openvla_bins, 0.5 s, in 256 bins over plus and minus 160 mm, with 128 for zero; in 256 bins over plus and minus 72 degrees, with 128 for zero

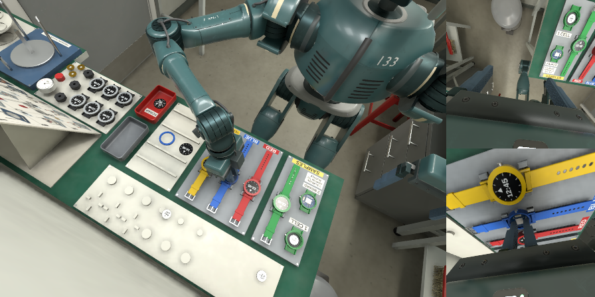R 25 73 643, 21 59 78, 48 -76 44, 13. L 387 106 486, -9 46 88, -86 -49 17, 110. Base. Camera 622, 9 -46 -88

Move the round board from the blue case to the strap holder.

116 97 114 128 128 128 24 128 128 128 128 128 128 255 128 128 128
